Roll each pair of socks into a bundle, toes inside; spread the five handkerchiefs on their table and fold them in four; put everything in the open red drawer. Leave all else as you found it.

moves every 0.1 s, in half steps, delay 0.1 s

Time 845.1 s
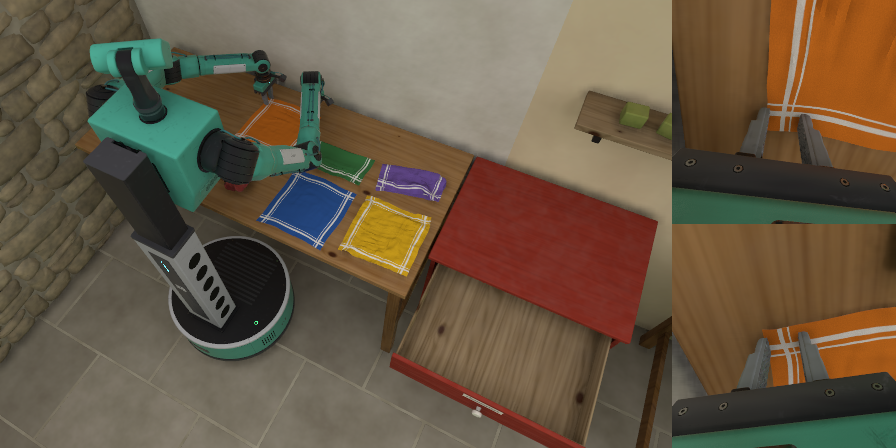C559 R464899625501600500454501411031e461850531 L409901654500600500454500411032e327822618

R495504491500500500496 L495504491500500500494
R497504490 L494504492
R497504490498500501495 L495504494500500500495
L495504494e503498501
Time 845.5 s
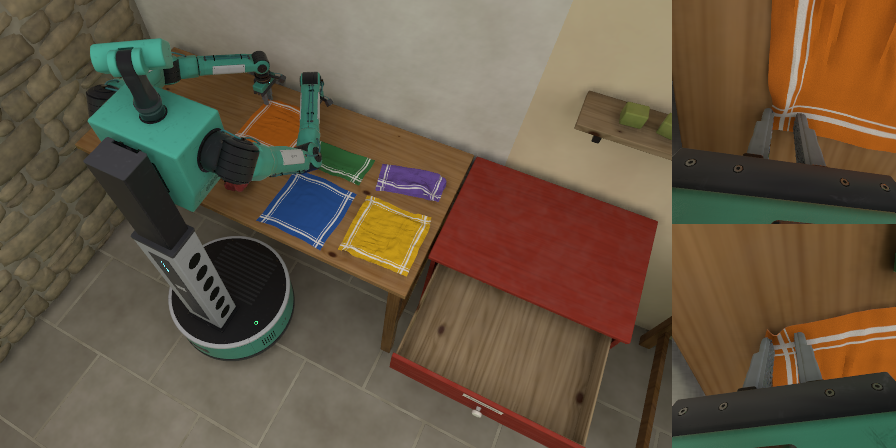C559 R463899624501600501454501411023e461851530 L409901653500600500454500411023e325822618

R498504492500500500494 L496504493500500500495
R497504490 L495504491
R497504490500500500495 L494504492498500501495
R498504492 L494504492
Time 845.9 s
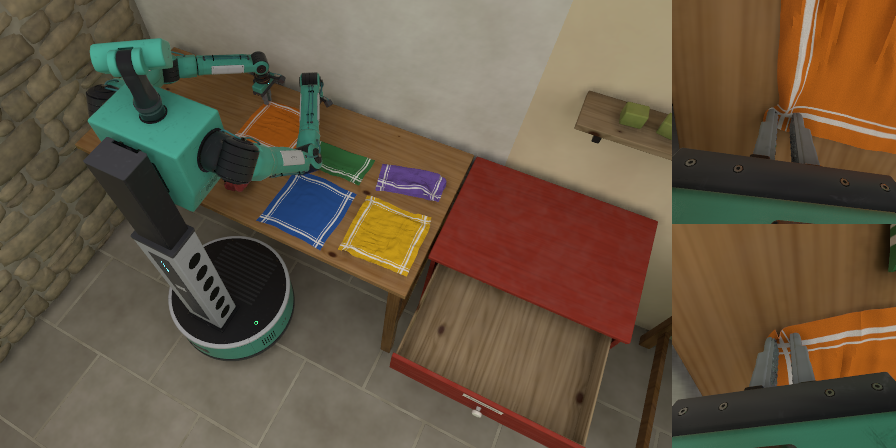C559 R463899623500600501454501411014e461852529 L408901652501600500454501411014e324821618

R498504492498500501494 L495504494500500500494
R498504492 L495504494500500500494
R498504492500500500495 L495504494
R497504490499500498495 L494504492
